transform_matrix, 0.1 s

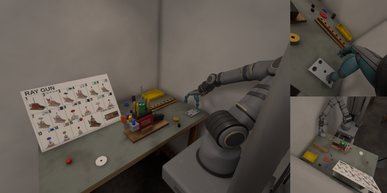R 363 -248 64, 1 3 -100, 100 1 1, 71, tips 13 -3 104, 20 81 105, 5 81 105. Base. Camera -79 437 507, 73 -52 -45, -59 -80 -3
matrix: -0.008 1.000 0.008 0.363 1.000 0.008 0.026 -0.248 0.026 0.009 -1.000 0.064; gripper: 0.071; thumb: 0.013 -0.003 0.104; index: 0.020 0.081 0.105; middle: 0.005 0.081 0.105
base: 0.000 0.000 0.000

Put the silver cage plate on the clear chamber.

matrix: 0.003 1.000 0.002 0.345 1.000 -0.003 0.004 -0.270 0.004 0.002 -1.000 0.036
